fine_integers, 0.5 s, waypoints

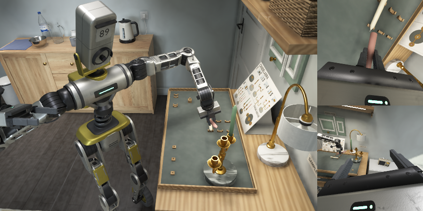R 260 -298 521, 69 72 -7, 69 -63 36, 110. L 380 443 138, 9 25 -96, 51 82 26, 18. Base. Camera 992 -391 983, -64 50 -58, 64 76 -6
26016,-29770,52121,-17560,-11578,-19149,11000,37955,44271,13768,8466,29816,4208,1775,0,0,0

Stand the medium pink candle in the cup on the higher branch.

26015,-29768,52121,-17563,-11579,-19148,11000,44875,29886,22537,3405,25335,2428,0,-3,1,0
